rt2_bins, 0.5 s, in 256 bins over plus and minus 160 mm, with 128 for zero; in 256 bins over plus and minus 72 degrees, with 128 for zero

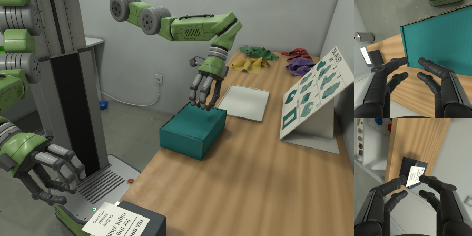R 598 -391 930, 76 28 -58, 45 41 79, 26, tips 18 -21 147, 18 21 146, -18 21 146, -18 -21 146. L 630 57 957, 2 -49 -87, 1 87 -49, 20, tips 18 18 147, 18 -18 146, -18 -18 146, -18 18 147. Base. Camera 990 -545 1317, -52 68 -51, 79 61 2

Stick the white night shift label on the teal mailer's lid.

0 129 124 122 151 122 108 203 128 128 128 128 128 128 128 128 128 128 128 128 128 128 128 128 128 128 214 128 128 128 128 128 128 128 128 128 128 128 128 128 128 128
